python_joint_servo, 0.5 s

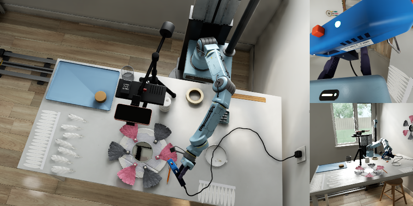R joints -19 63 -49 56 11 7 -76, 899 -71 192, 86 -39 -33, -41 -13 -90, 50. Torso joints 384. Base. Camera 1151 -206 1617, -40 -3 -92, -18 98 4
arm.servo_j([-0.333, 1.108, -0.855, 0.977, 0.185, 0.128, -1.328])
arm.gripper.move(0.050)
torso.move(0.384)
base.move(0.000, 0.000, 0.000)

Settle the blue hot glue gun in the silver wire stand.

arm.servo_j([-0.144, 1.249, -0.762, 0.861, 0.240, -0.040, -1.243])
arm.gripper.move(0.045)
